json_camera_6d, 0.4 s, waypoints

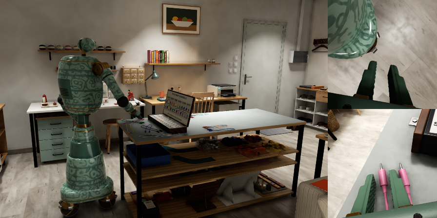R -230 88 2508, 45 51 73, 80 13 -59, 23. L -857 333 2589, -13 99 5, -79 -13 60, 20. Base. Camera 1404, 1 -98 -20
{"right": {"position": [-0.230, 0.088, 2.508], "rotation": [0.391, -0.851, 0.351, 0.800, 0.125, -0.586], "gripper": 0.023}, "left": {"position": [-0.857, 0.333, 2.589], "rotation": [-0.600, -0.036, -0.799, -0.790, -0.130, 0.599], "gripper": 0.020}, "base": [0.000, 0.000, 0.000]}

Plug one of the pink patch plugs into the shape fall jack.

{"right": {"position": [-0.230, 0.091, 2.508], "rotation": [0.391, -0.850, 0.352, 0.800, 0.125, -0.586], "gripper": 0.000}, "left": {"position": [-0.856, 0.333, 2.589], "rotation": [-0.600, -0.037, -0.799, -0.790, -0.130, 0.599], "gripper": 0.020}, "base": [0.000, 0.000, 0.000]}
